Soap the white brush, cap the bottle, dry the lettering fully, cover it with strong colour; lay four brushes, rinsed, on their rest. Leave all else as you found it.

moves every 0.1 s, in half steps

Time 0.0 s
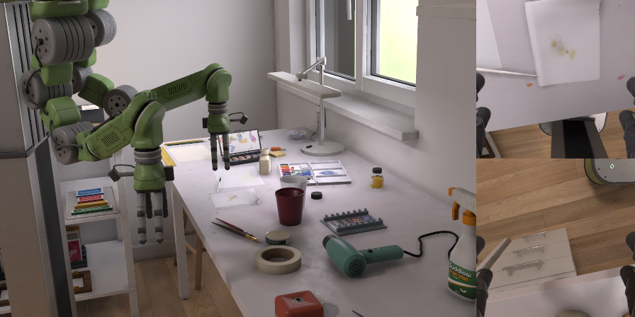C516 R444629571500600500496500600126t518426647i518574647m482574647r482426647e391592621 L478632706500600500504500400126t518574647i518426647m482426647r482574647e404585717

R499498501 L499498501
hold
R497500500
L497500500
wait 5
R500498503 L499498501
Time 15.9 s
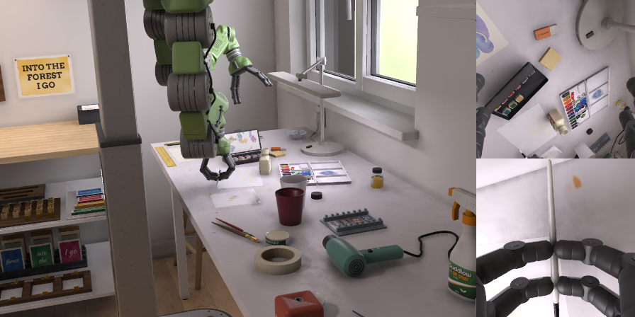C516 R474657734500600501400500506000t519491630i518507630m482508630r482490630e465604658 L507605847539587469584453474126t518574647i518426647m482426647r482574647e457567795

hold
Rt500519485i500471475m500471475r500529476
R500496497
R500490497
R503480492500498497500
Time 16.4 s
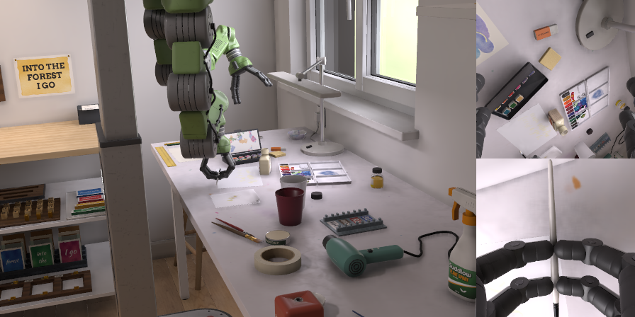C516 R474655734500600501400500506000t519491630i518507630m482508631r482490630e465604658 L507605847539587469584453474126t518574647i518426647m482426647r482574647e457567795

R509472486497494494500
R516468476496490493500
R523468469494488492500
R528472458493484487500
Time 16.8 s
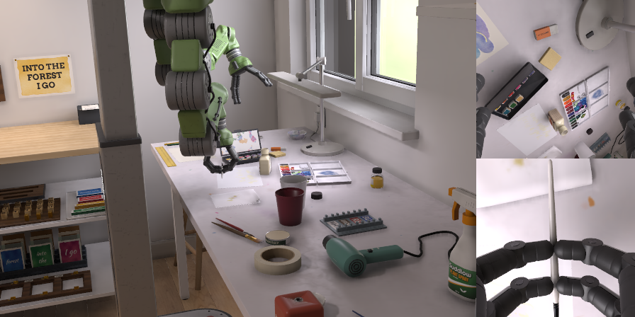C516 R478649729506600498400506498000t519491630i518507630m482508631r482490630e465602655 L507605847539587469584452474126t518574647i518426647m482426647r482574647e457567795

R537476449490480484500
R547478436487476482500
R555480425483472477500
R561476417477472477500
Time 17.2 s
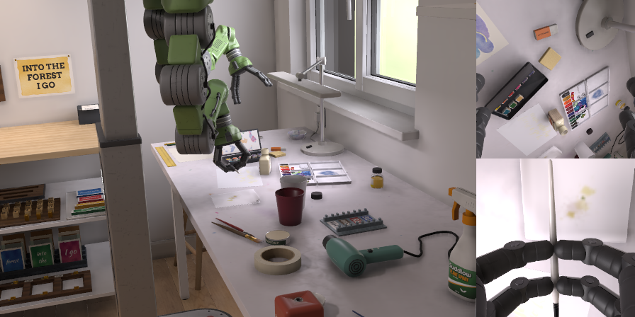C516 R490644714521597490404519477000t519491630i518507630m482508631r482490630e464598647 L507605847539587469584452474126t518574647i518426647m482426647r482574647e457567795

R564472411473472479500
R565464407469476480500
R564456408466484483500
R557448412463494486500
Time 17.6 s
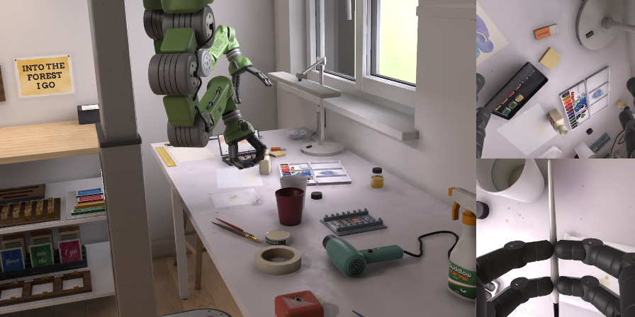C516 R504635694535590473412523459000t519491630i518507630m482508631r482490630e461591638 L507605847539587469584452474126t518574647i518426647m482426647r482574647e457567795

R551444415462500487500
R547442417460500489500
R544444417458502489500e492462500
R543446412456502487500e492486500
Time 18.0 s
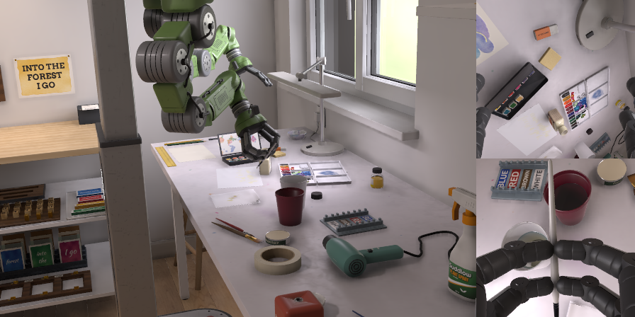C516 R515622676542575449413516454000t519491630i518507630m482508631r482490630e459581637 L507604847540587469584452474126t518574647i518426647m482426647r482574647e457567795

R544450408456500487500e487500493
R543454407453498487500e484508490
R540458410453498487500
R535468419460498489500
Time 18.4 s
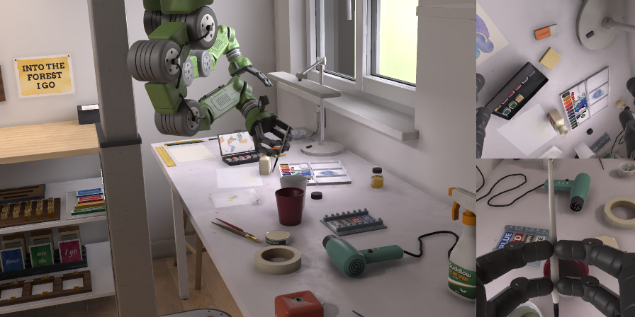C516 R524612656548551429415507448000t519491630i518507630m482508631r482490630e455582635 L507605847539587469584453474126t518574647i518426647m482426647r482574647e457567795

R530478431466498489500
R524490442472498491500
R520500455477498494500
R516514465483500494500
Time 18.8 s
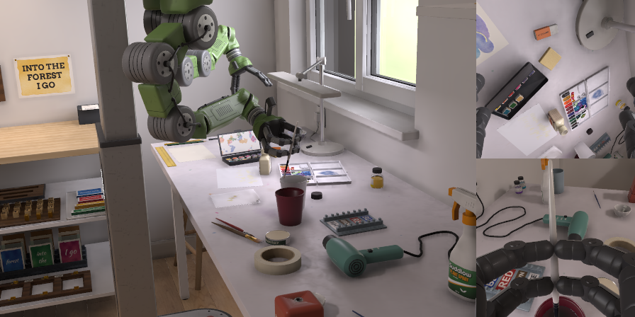C516 R529610644550535421415502447000t519491630i518507630m482508631r482490630e451585633 L507605847539587469584453474126t518574647i518426647m482426647r482574647e457567795

R510528473487500496500
R506544483492500497500
R501556490
R500564494
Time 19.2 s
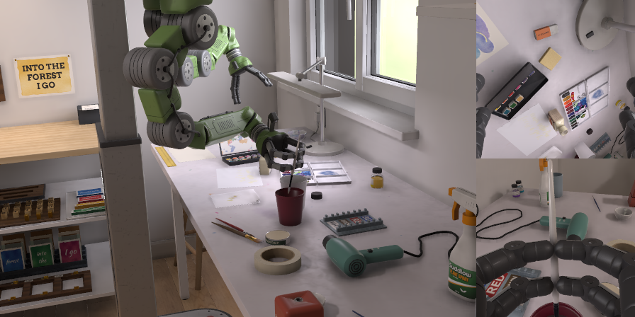C516 R531620641551529419415500447000t519491630i518507630m482508631r482490630e450589634 L507605847539587469584453474126t518574647i518426647m482426647r482574647e457567795

R499564496
R499550499
R499534499
R499518499
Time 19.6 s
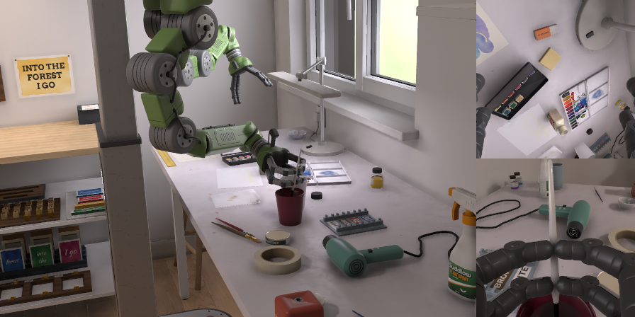C516 R531630641551529419415500447000t519491630i518507630m482508631r482490630e450593635 L507605847539587469584453474126t518574647i518426647m482426647r482574647e457567795

R497506497
hold
hold
R517500511
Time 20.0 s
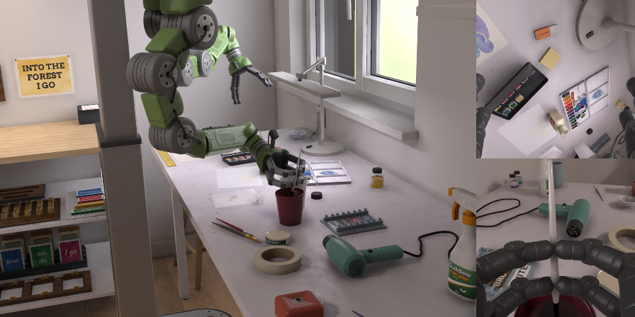C516 R531630641551529419415500447000t519491630i518507630m482508631r482490630e450593635 L507605847539587469584453474126t518574647i518426647m482426647r482574647e457567795

R527500524
R497498520
R462498504
R456500476
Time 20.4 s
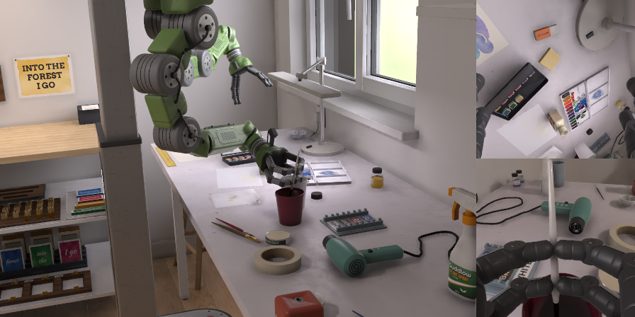C516 R529630645551530419415500447000t519491630i518507630m482508631r482490630e453593636 L508605847539587469584453474126t518574647i518426647m482426647r482574647e457567795

R470500453500500500500
R510500462
R541500487
R544500521
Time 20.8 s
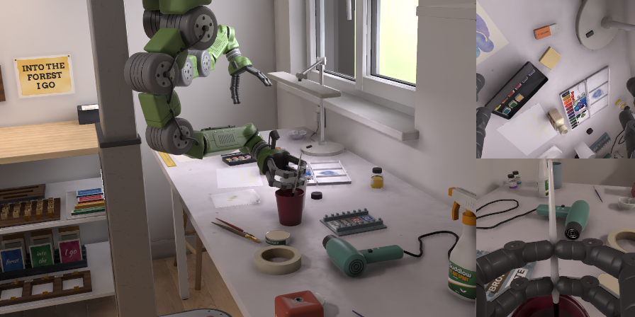C516 R532630639550530419415500447000t519491630i518507630m482508631r482490630e449593634 L507604847540587469584452474126t518574647i518426647m482426647r482574647e457567795

R527500544e532522530 Le500498500
R489498534
R456498507
R455498474
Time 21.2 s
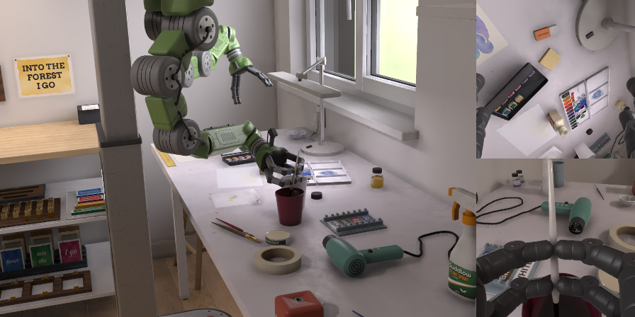C516 R529630645551529419416500447000t519491630i518507630m482508631r482490630e452595635 L508605847539587469584453474126t518574647i518426647m482426647r482574647e457567795

R472500452
R510500462
R542500489
R544500521
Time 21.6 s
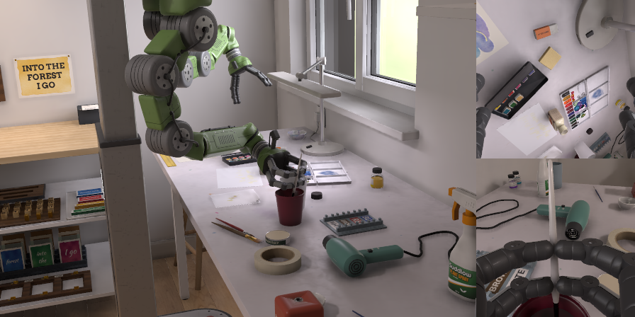C516 R532630639550529419415500447000t519491630i518507630m482508631r482490630e449595634 L507604847540587469584452474126t518574647i518426647m482426647r482574647e457567795

R525500542
R489500534
R455500508
R452500474
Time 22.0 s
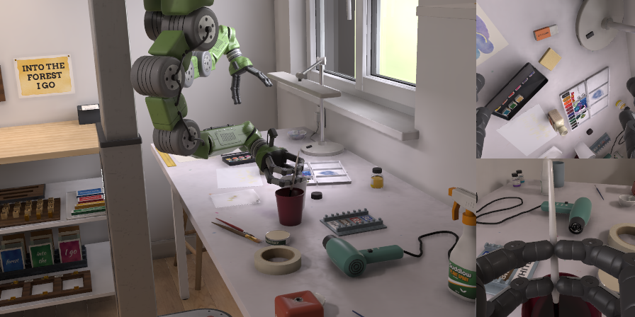C516 R529630645551529419415500447000t519491630i518507630m482508631r482490630e452595635 L508605847539587469584453474126t518574647i518426647m482426647r482574647e457567795

R472500455
R503500475
R527498507
R523500514
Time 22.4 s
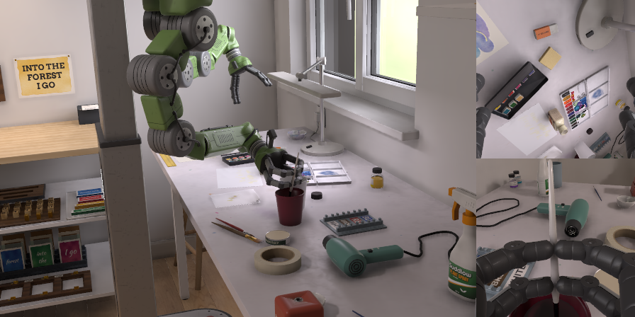C516 R530630641551530419415500447000t519491630i518507630m482508631r482490630e450595634 L507604847540587469584452474126t518574647i518426647m482426647r482574647e457567795

R508500506
hold
hold
hold
